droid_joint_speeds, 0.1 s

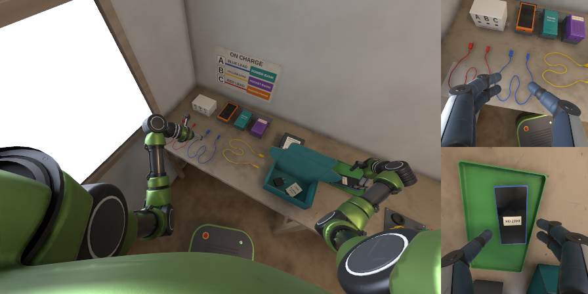R joints 47 22 76 28 -68 136, 508 -605 78, 0 1 -100, -100 10 0, 73, tips 0 -46 145, 12 44 147, -12 45 147. L joints 16 3 115 53 -104 67, 554 221 198, 56 -15 -82, -26 -97 0, 43, tips 0 31 145, 12 -30 147, -12 -30 147. Torso joints 683. Base. Camera 101 10 874, 51 9 -86, 17 -99 0

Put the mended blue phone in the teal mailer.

[0.00, 0.00, 0.01, 0.00, 0.00, 0.00, 0.41, 0.000, 0.000, 0.000, 0.000, 0.000, 0.000, 0.000, 0.000, 0.000, 0.00, -0.01, 0.01, 0.00, 0.00, 0.00, 0.66, 0.000, 0.000, 0.000, 0.000, 0.000, 0.000, 0.000, 0.000, 0.000, 0.000, 0.000, 0.000, 0.00]
